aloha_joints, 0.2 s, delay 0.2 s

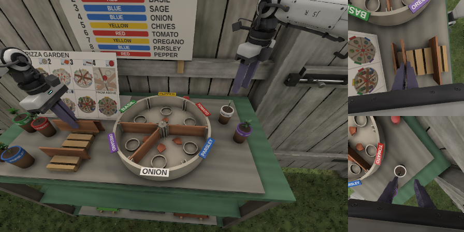R joints 108 34 -110 57 -72 90 -9, 594 -309 200, 0 0 -100, 49 -87 0, 49. L joints 99 49 -112 68 -68 78 -83, 549 347 99, -3 -17 -98, -99 15 0, 5. Torso joints 373. Base. Head -5 46. Camera 150 -7 523, 69 -6 -72, -9 -100 0
[1.736, 0.847, -1.948, 1.188, -1.193, 1.356, -1.457, 0.04, 1.879, 0.589, -1.915, 0.998, -1.265, 1.575, -0.152, 0.38, 0.373, 0.000, 0.000, 0.000, -0.088, 0.804]

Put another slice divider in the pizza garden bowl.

[1.852, 0.784, -1.944, 1.237, -1.158, 1.421, -1.226, 0.00, 1.878, 0.590, -1.915, 0.998, -1.266, 1.574, -0.153, 0.38, 0.374, 0.000, 0.000, 0.000, -0.088, 0.803]
